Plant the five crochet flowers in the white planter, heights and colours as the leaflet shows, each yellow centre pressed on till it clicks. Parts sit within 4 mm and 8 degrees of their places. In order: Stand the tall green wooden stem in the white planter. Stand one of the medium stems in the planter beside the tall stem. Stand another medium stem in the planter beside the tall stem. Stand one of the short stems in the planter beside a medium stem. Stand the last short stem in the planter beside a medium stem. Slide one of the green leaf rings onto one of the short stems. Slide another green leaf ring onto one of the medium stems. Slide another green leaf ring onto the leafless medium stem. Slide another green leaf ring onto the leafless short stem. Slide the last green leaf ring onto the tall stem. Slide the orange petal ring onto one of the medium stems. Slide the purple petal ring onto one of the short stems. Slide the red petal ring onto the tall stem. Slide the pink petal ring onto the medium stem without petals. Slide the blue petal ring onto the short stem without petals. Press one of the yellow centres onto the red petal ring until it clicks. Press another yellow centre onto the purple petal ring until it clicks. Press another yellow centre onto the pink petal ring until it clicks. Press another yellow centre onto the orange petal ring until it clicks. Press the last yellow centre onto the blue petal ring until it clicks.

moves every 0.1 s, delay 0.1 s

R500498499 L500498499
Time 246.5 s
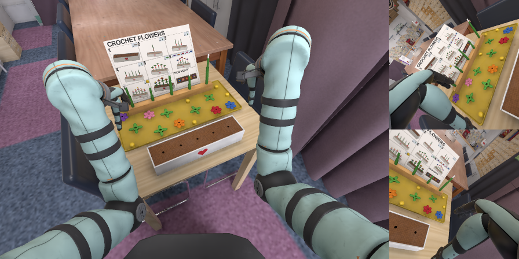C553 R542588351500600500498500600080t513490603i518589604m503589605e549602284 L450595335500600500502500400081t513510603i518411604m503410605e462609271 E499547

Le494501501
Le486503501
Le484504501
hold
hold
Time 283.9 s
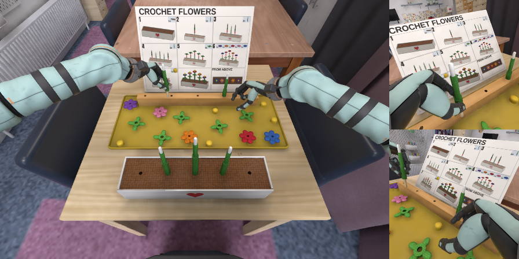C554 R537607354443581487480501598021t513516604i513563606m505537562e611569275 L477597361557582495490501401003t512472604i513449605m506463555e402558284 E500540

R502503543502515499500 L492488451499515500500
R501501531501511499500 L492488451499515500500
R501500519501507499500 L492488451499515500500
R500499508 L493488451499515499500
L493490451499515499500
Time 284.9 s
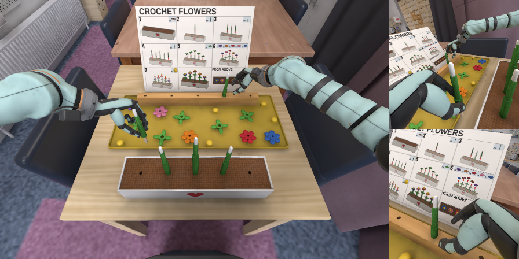C554 R538609373443582500499500600022t513516604i512564606m505537562e599570284 L468589308546583467441500419003t512472604i513449605m506463554e378549259 E500540

L494509461499511500500
L496508472499508499500
L498505483499505499500
L499502492499503500500
hold
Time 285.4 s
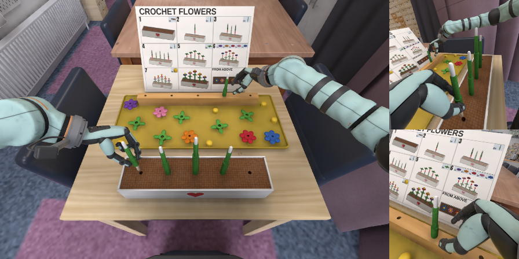C554 R538609373443582500499500600022t513516604i512564606m505537562e599570284 L466594293541582460431500428003t512472604i513449605m506463554e373548250 E500540

hold
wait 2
R500498498
R501498498
R501498498 Lt502493498
hold
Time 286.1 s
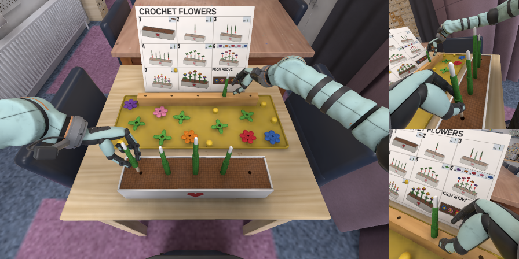C554 R538609373443582500499500600022t513516604i512564606m505537562e599570284 L466594293541582459430500429003t512472604i513449605m506463554e373548250 E500540

hold
R495500499t499502501i500496500 L501504499501500500500
R490503499t500502500 L502509498502500499500
R486505499t500506499i501493499m500500498 L501509499
R485505499t500501500i500498500m500500501 L500508499
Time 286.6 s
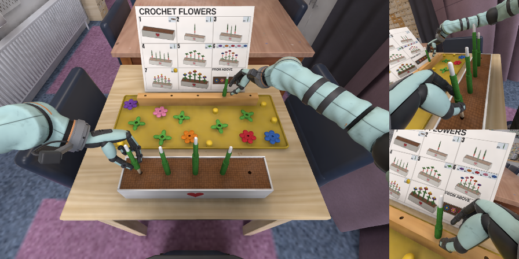C554 R535610373443582500499500600019t513517604i513560606m506537562e598570285 L466597293542582461430501429003t513472604i513449605m506463554e373550250 E500540

R488504499t500504499i500495499m499500500 L500512499
R493502499t500500501i500501500m500500501 L500516499
L500515499
L501512499
L501506498
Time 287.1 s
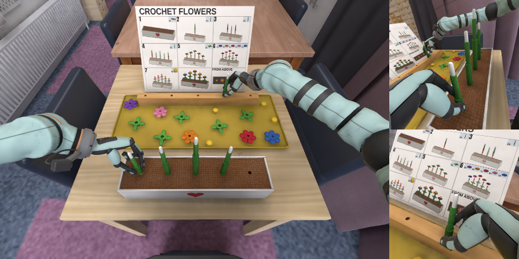C554 R530612373443582500499500600015t513520605i513558605m505537562e595572286 L466605293542582461430501429003t513472604i513449605m506463554e374554250 E500540

L500501499
hold
hold
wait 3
L501498500
hold
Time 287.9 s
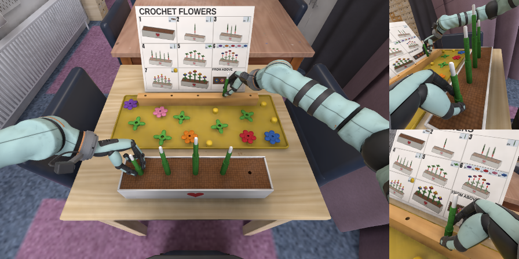C554 R531612373443582500499500600015t513520605i513559605m506537562e595572286 L466606293542582461430501429003t513472604i513449605m506463554e374556250 E500540

L501499499
Lt500494498
hold
Rt500507499i500496500 L500498499t500497499i500503499
Ri500490500 Lt501500500i500499500
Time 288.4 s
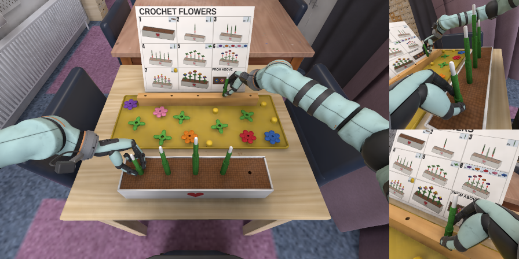C554 R531612373443582500499500600015t513520605i513559605m506537562e595572286 L466606293542582461430501429003t513472604i513449605m506463554e374556251 E500540

L497497502t500501500
Rt500504500i500495500 L493494506t500502500i500499500
L492491514t500502500i500498500
Rt500502499i500497499 L492488524501501501500t500505500i500495500m500500502
Rt500505498i501493498m500500497 L497493534t500510500i500490500e511506521
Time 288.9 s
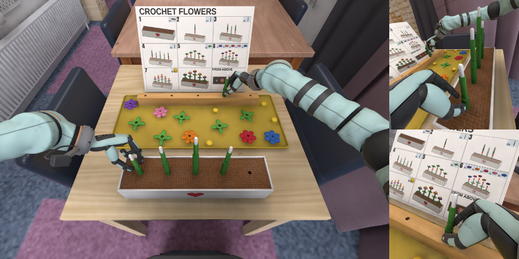C554 R531612373443582500499500600005t513526605i513551606m506537562e595572286 L464604297542582461430501429006t513474604i513447605m506463554e374555251 E500540

L507503542501501501500m500500506
R500495499t500506499i501493498 L512513546501501502500t499506500
R500489499m500500497 L513521545501501502500m500500505
R500480498 L513524542502501502500
R500472498t501506498m500500497 L512523539502501502500
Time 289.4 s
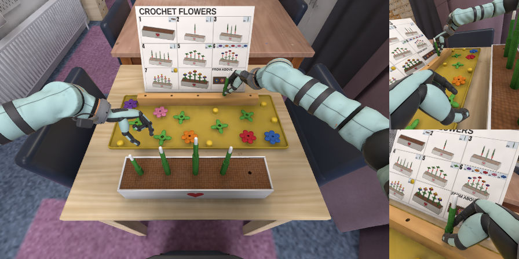C554 R530610373443582500499500600004t513526604i513549605m506537559e595571286 L466608319539583460428500431021t513484604i513438605m506463560e385564266 E500540

R502470490499498500500 L510518531502501502500t500501500
R503473475499493500500m500500498 L507512520m500500501
R505478462500489500500 L504506510
R507481453500487501500
R507484449499485501500e529490479
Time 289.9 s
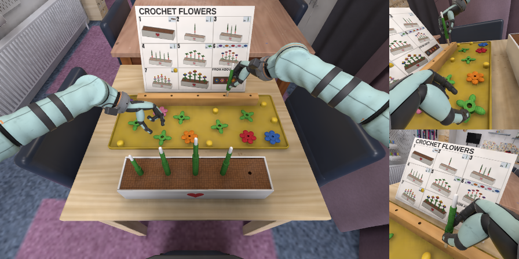C555 R532597363443582495491500600004t513526604i513549605m506537555e604565282 L470617334536584460426500432022t513485604i513437605m506463562e397571276 E500540

R506485448499484500500 L500499499
R506487448499483500500
R506490447499483501500
R505493447499483501500
R505496446499484500500
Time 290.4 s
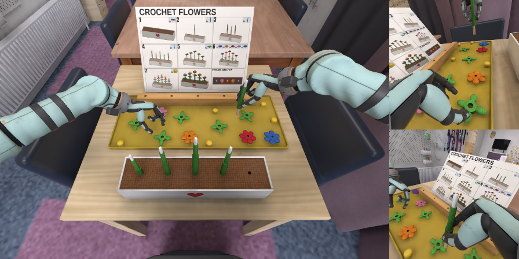C554 R535590335447582479463499593004t513526604i513549605m506537555e619559269 L470618335536585461427500432022t513485604i513437605m506463562e397571276 E500540

R504500446499484500500
R503504446499484500500
R503506449498485500500
R502507452498486500500
R501507461499489501500
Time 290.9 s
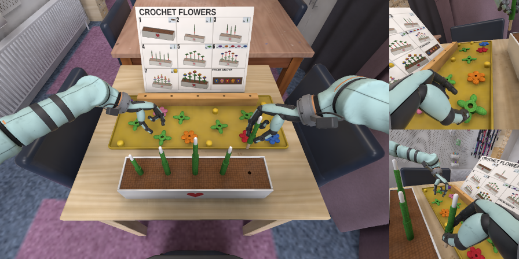C554 R538591306455582465439500579004t513526604i513549605m506537555e629556256 L470617335536585461427500432022t513485604i513437605m506463562e397571276 E500540

R501504473499492501500
R501502485499495500500
R500500494
hold
hold
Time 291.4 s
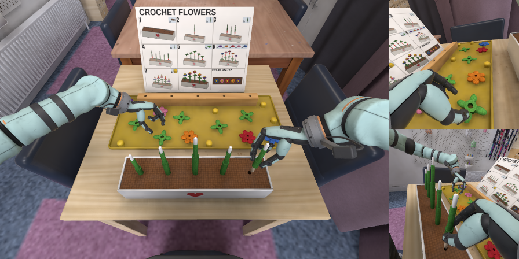C554 R539594294460582459429501571004t513526604i513549605m506537555e631555250 L470618335536585461427500432022t513485604i513437605m506463562e397572276 E500540

hold
hold
hold
L499499498
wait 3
R499504499502500501500 L501502498i500499500
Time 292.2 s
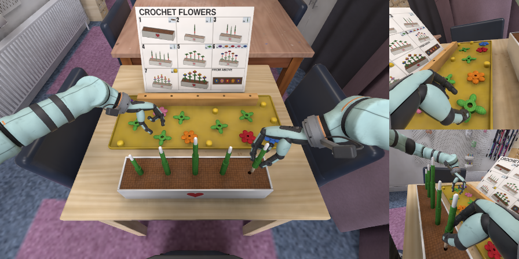C554 R539594294460582459429501571004t513526604i513549605m506537555e631555250 L470618335536585461427500432022t513485604i513437605m506463562e397572276 E500540

R499509499 L503506496500501501500
R500509499501499501500 L505510494
R500508499 L506512493
R499511499 L505511493
R499515499 L504509494
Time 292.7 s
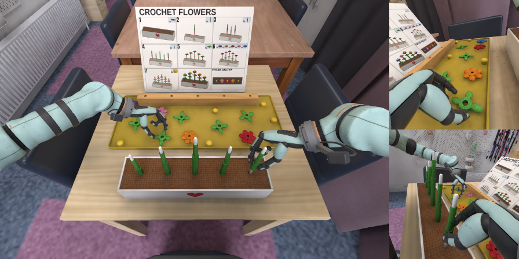C554 R539598294459582460429498570004t513526604i513549605m506537555e631558250 L472622333535585461426499433022t513485604i513436605m506463562e398574276 E500540

R500516498 L503506496
R500513498 L502503497
R500506499
hold
hold
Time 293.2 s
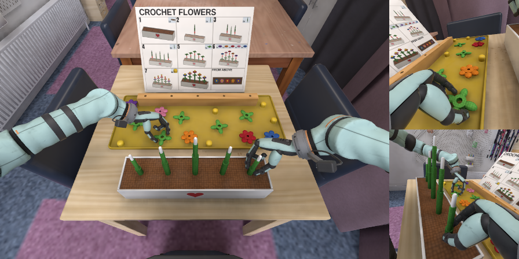C554 R539606294459582460428498570004t513526604i513549605m506537555e630563250 L474626332535585461426500432022t513485604i513437605m506463562e398576275 E500540

Li499500500
hold
Lt500501501
R499499500
hold
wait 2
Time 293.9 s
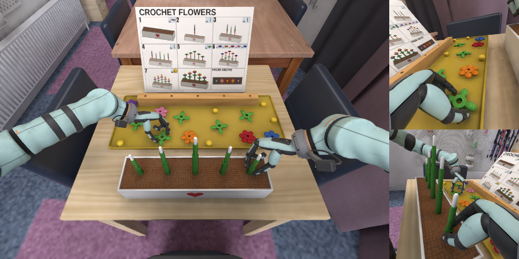C554 R538606294459582460428498570004t513526604i513549605m506537555e630563250 L474626332535585461426500433022t513485605i512436605m506463562e398576276 E500540

R500499499t501503499i501497499 Lt499494500i500505500
R501498500t500501500i500500501 Lt500488499i501511500
R505496504t500499500i500501500 Lt500496499i501503500
R508493509t500498500i500501500 Lt500491498i501507499m500500498
R508492519t500497500i500502499 Lt500493498i501507498m500500497
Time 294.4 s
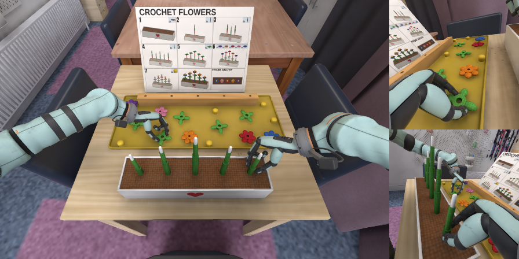C554 R540605295459582460429498570006t513525604i513550606m506537555e630563250 L474626332535585461426500432013t513479604i513442605m506463562e398576276 E500540

R505494530501499499500t500493500i500508500m500500502 L500498499
R496500540501497499500t499490500i499512500m500498503 L500494499m500500497
R487506546501496499500t499493500m500498504 L499487498t500497499i500504499m500500497
R482510548501495498500t500496500m500500505 L498478493t500497500i500503500
R482512548502496498500 L497469487500499500500e485480496
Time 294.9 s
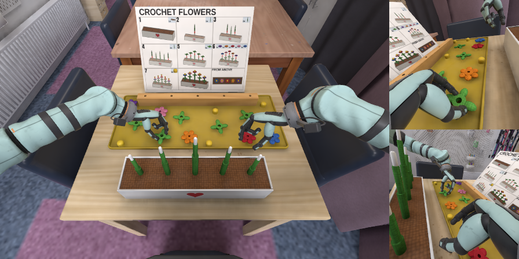C554 R538606316462582458425499566020t512516604i513562605m506535559e623568261 L473622331535585461426499432012t513478604i513443605m506463558e397575275 E500540

R482514547502496498500i500501500 L496462479500498500500e480475492
R483516546502496498500 L494458474500498499500t500495499i500505499e478474488
R484516543502496498500m499500501 L494457472499498499500t500494499i500506499m500500499
R486516538502497498500 L494457472499498500500t501493498i501507498
R490512527502498498500 L494457473499498500500i501508498m500500498
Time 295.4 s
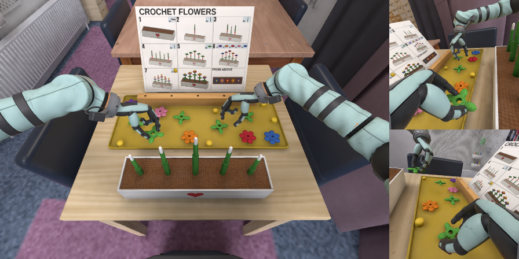C554 R530615341468584456419500559022t513515604i513563605m505536562e599575282 L471601318537585463429500429012t513477605i513443605m506463557e386561269 E500540

R494506516 L495457472499498500500t501493498
R497502506502500499500 L495457471499498500500
R499500500 L494460470500497499500
L494470467
L494482465499499500500
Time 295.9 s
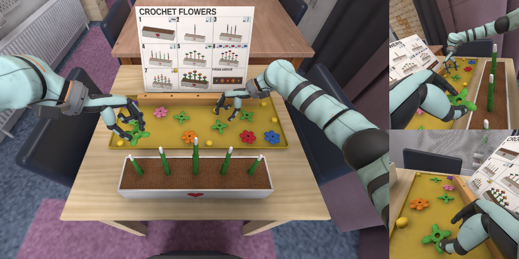C554 R527618348469585456418500557022t513515604i513563605m505536562e588575287 L468580303539585466433500426011t513477604i513443605m506463555e377544258 E500540

L495493473
L497498483
L499499492499500500500i501506499m500499499
L500499497t500495499i500504499m500499500
Lm500500501
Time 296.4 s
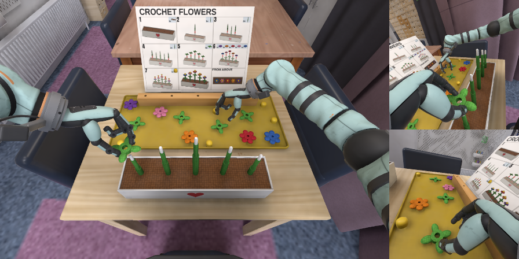C554 R527618348470585457418500558022t513515604i513563605m505536562e588575288 L466578293539585465434499425012t513477604i513443605m506463554e373537248 E500540

Lm500501502
Li501505499
hold
R501498499
R502498499
